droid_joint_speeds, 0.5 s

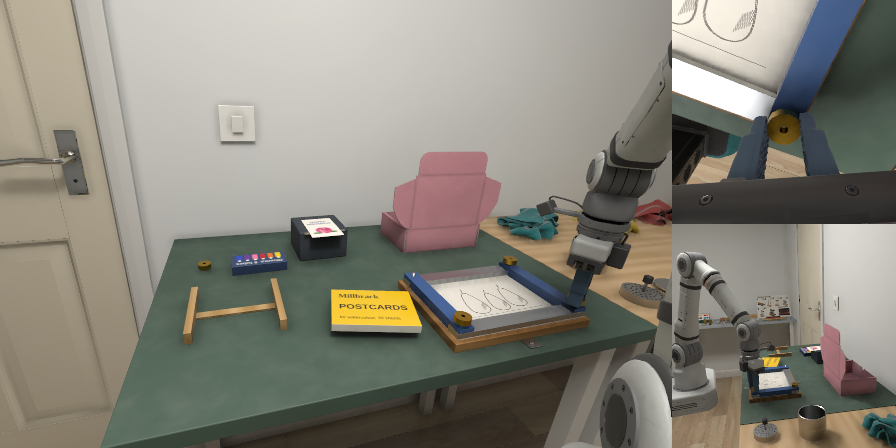R joints 50 12 127 0 41 110, 313 -304 56, 1 -1 -100, 33 -94 1, 25. Torso joints 377. Camera 28 327 376, 84 -41 -35, -43 -90 4

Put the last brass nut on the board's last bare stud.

[0.00, 0.00, 0.00, 0.00, 0.00, 0.00, 0.63, 0.000]
